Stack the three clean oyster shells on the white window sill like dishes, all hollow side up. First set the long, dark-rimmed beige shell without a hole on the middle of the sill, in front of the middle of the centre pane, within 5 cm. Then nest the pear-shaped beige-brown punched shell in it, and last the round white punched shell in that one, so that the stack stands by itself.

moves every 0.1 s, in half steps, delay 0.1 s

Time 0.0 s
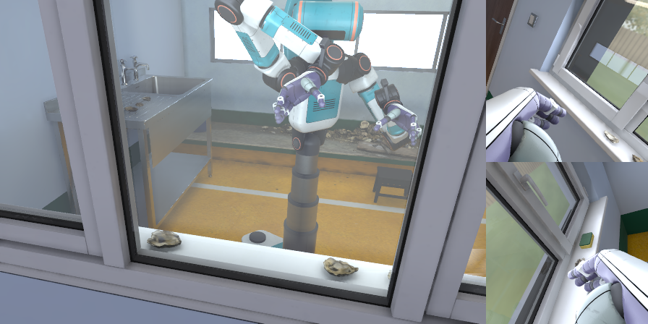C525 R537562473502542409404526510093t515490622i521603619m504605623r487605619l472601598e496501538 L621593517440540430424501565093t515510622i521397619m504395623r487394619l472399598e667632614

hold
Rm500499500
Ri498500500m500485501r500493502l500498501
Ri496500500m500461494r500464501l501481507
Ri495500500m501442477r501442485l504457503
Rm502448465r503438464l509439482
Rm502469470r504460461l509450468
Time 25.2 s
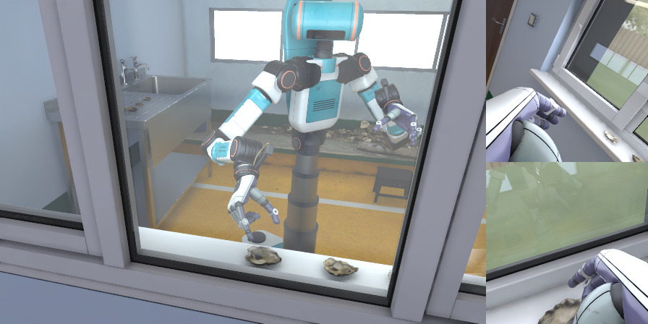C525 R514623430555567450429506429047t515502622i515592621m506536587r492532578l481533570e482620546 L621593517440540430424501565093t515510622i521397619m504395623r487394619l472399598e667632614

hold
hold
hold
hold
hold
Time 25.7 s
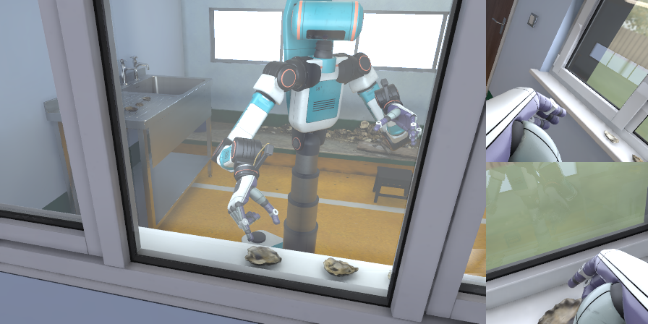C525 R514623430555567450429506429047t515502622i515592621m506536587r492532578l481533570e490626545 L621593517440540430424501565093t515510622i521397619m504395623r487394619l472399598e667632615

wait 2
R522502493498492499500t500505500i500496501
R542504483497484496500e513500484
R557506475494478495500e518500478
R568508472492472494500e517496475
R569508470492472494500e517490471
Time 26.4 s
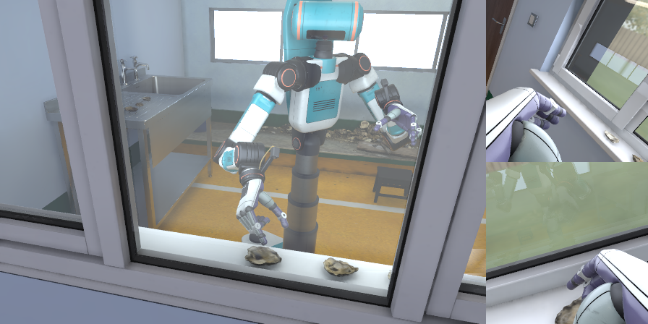C525 R522624426562564455437505422041t515507622i515588622m506536587r492532578l481533570e492625542 L621593517440540430424501565093t515510622i521397619m504395623r487394619l472399598e667632614

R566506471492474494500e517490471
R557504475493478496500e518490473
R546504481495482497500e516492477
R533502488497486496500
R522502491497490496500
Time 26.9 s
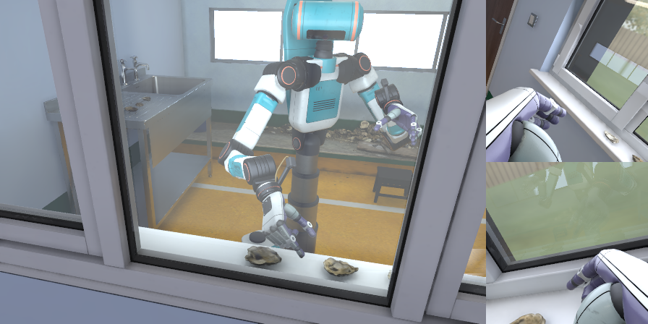C525 R539626419573559466457502410040t515507622i515588622m506536587r492532578l481533570e496623534 L621593517440540430424501565093t515510622i521397619m504395623r487394619l472399598e667632614

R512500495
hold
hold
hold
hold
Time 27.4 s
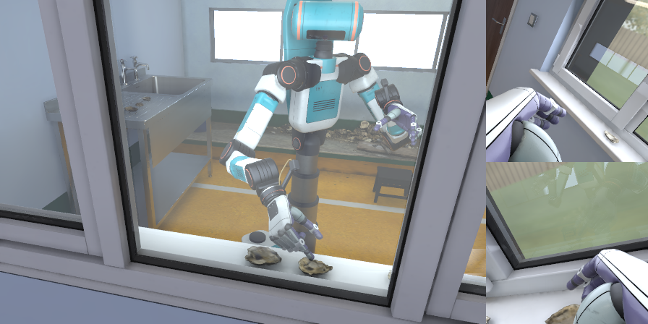C525 R542626418576557469461502408040t515507622i515588622m506536587r492532578l481533570e497622533 L621593517440540430424501565093t515510622i521397619m504395623r487394619l472399598e667632614

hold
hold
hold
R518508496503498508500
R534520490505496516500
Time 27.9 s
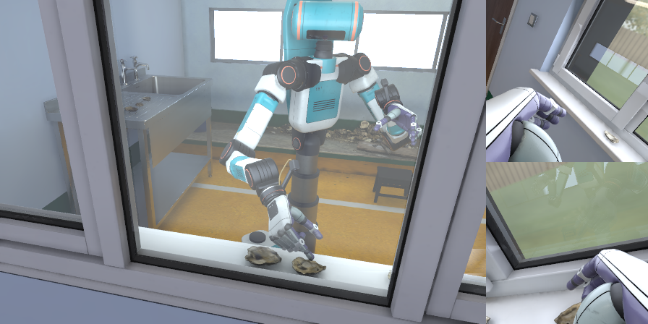C525 R542626418576557469461502408040t515507622i515588622m506536587r492532578l481533570e497622533 L621593517440540430424501565093t515510622i521397619m504395623r487394619l472399598e667632614

R539526489507496517500
R534530490506496514500
R522532493502498510500
R513532497
R507526499500500500500
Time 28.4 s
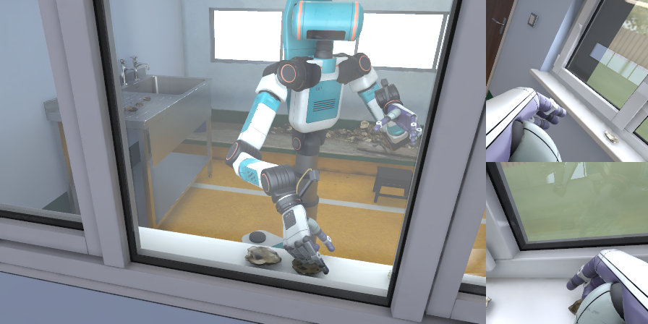C525 R551634415569568474464501407040t515507622i515588622m506536587r492532578l481533570e503621528 L621593517441540430424501565093t515510622i521397619m504395623r487394619l472399598e667632614

R502514501
R500508500 L500500500
R503508499l501500501e511506501
Re511506501
R504506502
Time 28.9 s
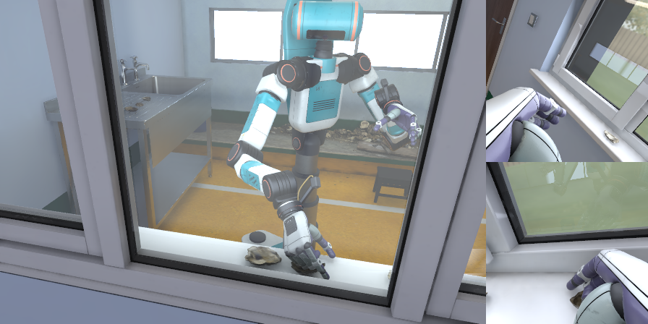C525 R551638415568568474464501407040t515507622i515588622m506536587r492532578l482533570e504622528 L621593517440540430424501565093t515510622i521397619m504395623r487394619l472399598e667632614

hold
Rm500501501l500500501
R499506502
hold
R499486502l500500501
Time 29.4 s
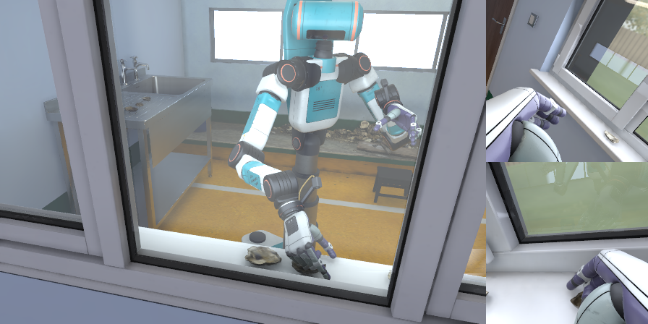C525 R551638415568569474464501407040t515507622i515588622m506536587r492532578l482532571e505622528 L621593517441540430424501565093t515510622i521397619m504395623r487394619l472399598e667632615

R499456502 L500498500
R487438504500500496500
R465440511498500495500
R435464518497500492500e457496523
R412492523497500487500m500499500
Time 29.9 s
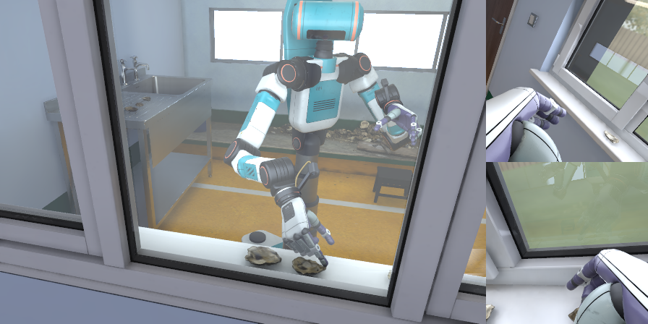C525 R548627416569567474464501407040t515507622i515588622m506537587r492532578l482532571e500619527 L621593517440540430424501565093t515510622i521397619m504395623r487394619l472399598e667632614

R414506524496500487500
R425506520496500489500
R443504516498500490500
R459502511
R477502506499500497500
